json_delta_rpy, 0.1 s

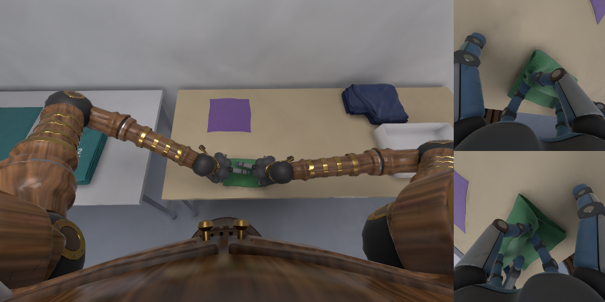R 433 -178 855, 39 7 -92, -88 31 -35, 4, tips 0 -14 176, 116 0 177, 0 9 173, -116 0 177. L 444 -3 856, 30 -27 -92, 92 -17 35, 4, tips 0 15 176, 116 1 177, 0 -8 173, -116 0 177. Base. Camera 100 -3 1704, 47 -1 -88, -3 -100 0

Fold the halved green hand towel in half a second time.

{"right": {"position": {"x": -2.2, "y": 0.2, "z": -1.3}, "rotation": {"roll": -0.2, "pitch": -0.7, "yaw": 0.0}, "grip": 0.00}, "left": {"position": {"x": -1.8, "y": 0.2, "z": -1.8}, "rotation": {"roll": 0.0, "pitch": -0.7, "yaw": 0.3}, "grip": 0.00}}
